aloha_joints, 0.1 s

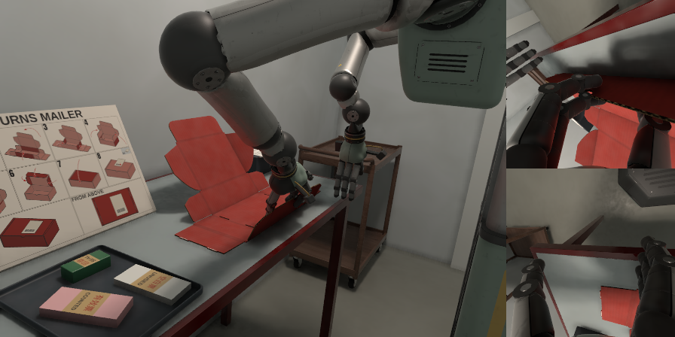R joints 86 39 -132 132 -74 -30 96, 281 -282 56, -1 -27 -96, 3 96 -27, 126, tips 0 -76 145, 23 74 146, 0 74 146, -23 74 147. L joints 66 43 -116 118 -12 -17 17, 363 -17 60, 12 -70 -71, 54 65 -54, 45, tips 0 76 144, 23 5 137, 0 14 133, -23 -74 147. Torso joints 818. Base. Camera -17 865 407, 48 -83 -28, -86 -51 6
[1.145, 0.753, -2.024, 2.058, -0.203, -0.294, 0.304, 0.35, 0.000, 0.076, 0.144, 0.023, 0.005, 0.137, 0.000, 0.014, 0.133, -0.023, -0.074, 0.147, 1.504, 0.677, -2.297, 2.305, -1.298, -0.520, 1.671, 1.00, 0.000, -0.076, 0.145, 0.023, 0.074, 0.146, 0.000, 0.074, 0.146, -0.023, 0.074, 0.147, 0.818, 0.000, 0.000, 0.000]

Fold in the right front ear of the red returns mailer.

[1.138, 0.751, -1.999, 1.989, -0.230, -0.162, 0.404, 0.39, 0.000, 0.081, 0.143, 0.023, 0.004, 0.137, 0.000, 0.014, 0.133, -0.023, -0.074, 0.147, 1.507, 0.678, -2.296, 2.304, -1.298, -0.516, 1.668, 1.00, 0.000, -0.075, 0.145, 0.023, 0.074, 0.146, 0.000, 0.074, 0.146, -0.023, 0.074, 0.147, 0.817, 0.000, 0.000, 0.000]
